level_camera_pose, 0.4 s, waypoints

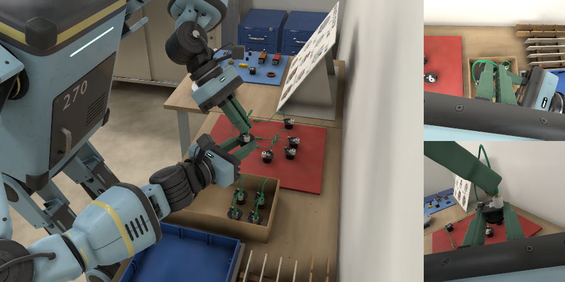R 57 485 644, 73 1 68, 68 0 -73, 25. L 53 434 637, 56 75 -36, -53 0 -84, 6. Base. Camera 667, -2 60 80, 100 4 0
R514621411573501568568500427025 L513608409556575464447500416006 B500500500

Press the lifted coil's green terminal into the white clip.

R514620411573500568568499427000 L513614410555575465447500415000
